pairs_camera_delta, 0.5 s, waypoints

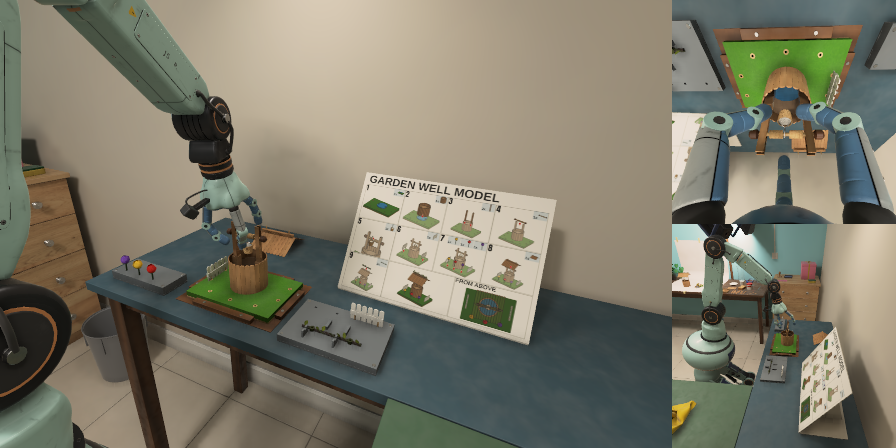R -212 28 704, 7 84 54, -58 -41 70, 66, tips 0 -25 146, 21 12 146, -65 37 147. Base. Camera 454, 4 -93 -37

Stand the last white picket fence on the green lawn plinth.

position x=-1 y=-24 z=-15 rotation rx=-0.3 ry=+0.0 rz=+0.2 grip=-1 thumb thumb_x=+0 thumb_y=-1 thumb_z=+0 index index_x=+0 index_y=+0 index_z=+0 middle middle_x=+1 middle_y=+0 middle_z=+0 | base forward=+0 left=+0 turn_left=+0.0
